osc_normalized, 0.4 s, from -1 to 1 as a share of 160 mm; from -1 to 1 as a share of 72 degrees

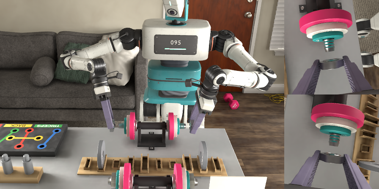R 475 -261 80, 39 27 -88, 90 7 42, 53. L 453 80 81, -15 -26 -95, -98 -7 18, 53. Base. Camera 1555 -27 752, -90 -8 -43, -9 100 0

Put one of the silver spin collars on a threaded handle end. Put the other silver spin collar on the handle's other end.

[-0.007, 0.107, 0.003, 0.000, 0.000, -0.003, 0.39, 0.003, -0.118, 0.001, 0.003, -0.005, -0.001, 0.39, 0.000, 0.000, 0.000]
